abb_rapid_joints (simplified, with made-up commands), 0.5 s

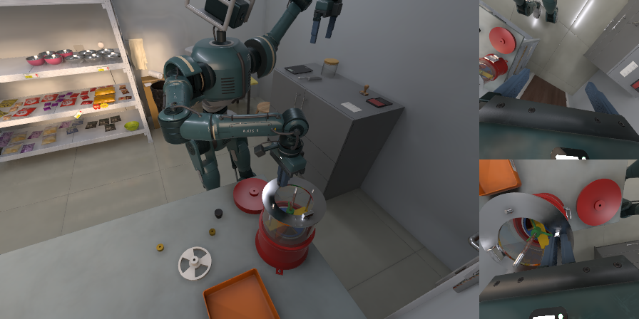R joints 93 39 -88 82 92 -94 -25, 535 -218 273, 0 0 -100, -93 37 0, 9. L joints -8 134 47 98 -38 109 -140, 317 269 567, 0 0 -100, 0 100 0, 110. Torso joints 468. Base. Camera 763 -653 775, -52 54 -66, 72 70 1
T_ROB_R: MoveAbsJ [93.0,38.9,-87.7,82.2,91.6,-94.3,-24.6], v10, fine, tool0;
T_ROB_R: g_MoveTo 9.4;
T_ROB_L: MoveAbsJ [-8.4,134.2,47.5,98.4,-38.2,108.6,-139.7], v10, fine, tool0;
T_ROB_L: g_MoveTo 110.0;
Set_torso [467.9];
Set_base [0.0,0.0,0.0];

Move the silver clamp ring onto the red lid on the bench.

T_ROB_R: MoveAbsJ [100.8,37.1,-86.5,78.4,96.5,-101.5,-25.8], v150, fine, tool0;
T_ROB_R: g_MoveTo 0.2;
T_ROB_L: MoveAbsJ [-8.3,134.3,47.5,98.2,-38.1,108.8,-139.7], v10, fine, tool0;
Set_torso [466.5];
Set_base [0.0,0.1,0.0];
